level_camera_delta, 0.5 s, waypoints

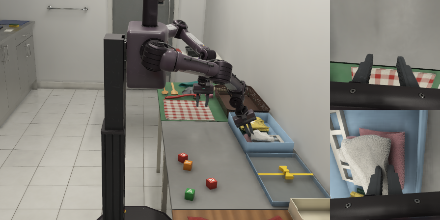R 489 842 1851, 45 89 3, -89 45 -6, 8. L 242 762 2046, 0 100 0, -100 0 -6, 40. Base. Camera 1705, 2 37 93, 100 -4 0

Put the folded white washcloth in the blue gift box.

R499504500500500498497 L499500500 B500500500
